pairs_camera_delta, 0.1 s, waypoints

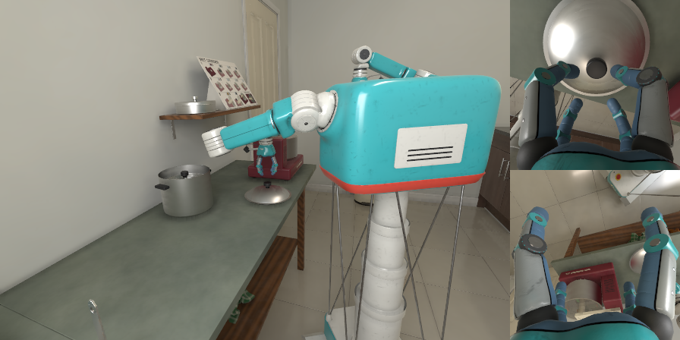R 465 -286 1145, 5 96 29, -99 9 -11, 126, tips 0 -73 123, 72 0 123, 0 72 123, -72 0 123. L 55 5 1153, 6 96 29, -70 -17 69, 54, tips 0 34 123, 33 0 123, 0 -33 123, -33 0 123. Base. Camera 467, -5 -96 -29

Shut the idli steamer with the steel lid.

R: position x=+1 y=-1 z=+0 rotation rx=+0.1 ry=+0.1 rz=+0.0 | L: position x=+0 y=+6 z=+2 rotation rx=+0.0 ry=+0.0 rz=-0.1 grip=-5 thumb thumb_x=+0 thumb_y=-4 thumb_z=-1 index index_x=-5 index_y=+0 index_z=-1 middle middle_x=+0 middle_y=+5 middle_z=-1 ring ring_x=+5 ring_y=+0 ring_z=-1 | base forward=+0 left=+0 turn_left=+0.1
